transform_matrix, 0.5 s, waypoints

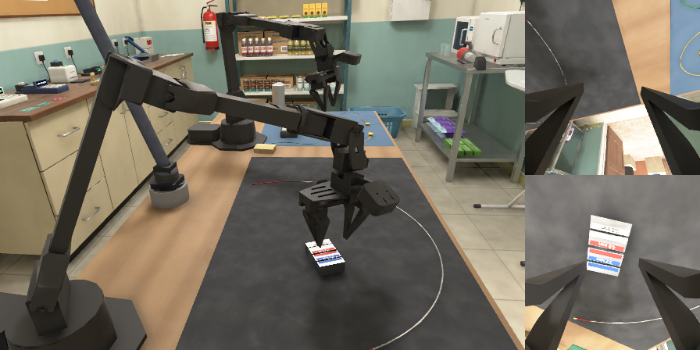R 435 -208 60, -6 -6 -100, 76 65 -8, 61. L 400 309 182, 21 -8 -97, 33 94 0, 66. Camera 439 -779 450, -21 89 -42, 98 21 -4
right matrix: -0.652 0.756 -0.059 0.435 0.758 0.650 -0.060 -0.208 -0.007 -0.084 -0.996 0.060; gripper: 0.061
left matrix: -0.918 0.333 0.213 0.400 0.324 0.943 -0.079 0.309 -0.227 -0.003 -0.974 0.182; gripper: 0.066

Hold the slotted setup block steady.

right matrix: -0.986 0.165 -0.009 0.486 0.165 0.985 -0.042 -0.234 0.002 -0.043 -0.999 0.087; gripper: 0.028
left matrix: -0.763 0.547 0.343 0.401 0.501 0.837 -0.220 0.192 -0.408 0.004 -0.913 0.163
